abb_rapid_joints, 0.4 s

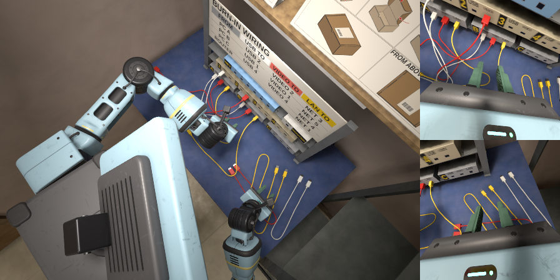R joints 24 33 -34 130 1 -83 45, 454 -203 145, 76 -1 -65, 1 -100 2, 33. L joints 99 24 -106 106 42 -79 102, 530 97 172, 63 11 -77, 17 -98 0, 30. Torso joints 502. Base. Camera 225 -119 1166, 19 21 -96, 76 -65 0
T_ROB_R: MoveAbsJ [24.2,32.5,-34.5,129.8,1.0,-82.7,44.9], vmax, fine, tool0;
T_ROB_R: g_MoveTo 32.9;
T_ROB_L: MoveAbsJ [98.6,24.2,-106.3,105.6,42.2,-79.4,102.5], vmax, fine, tool0;
T_ROB_L: g_MoveTo 29.7;
Set_torso [501.8];
Set_base [0.0,0.0,0.0];

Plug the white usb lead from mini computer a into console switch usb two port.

T_ROB_L: MoveAbsJ [95.7,33.8,-106.0,109.2,45.7,-90.2,118.8], vmax, fine, tool0;
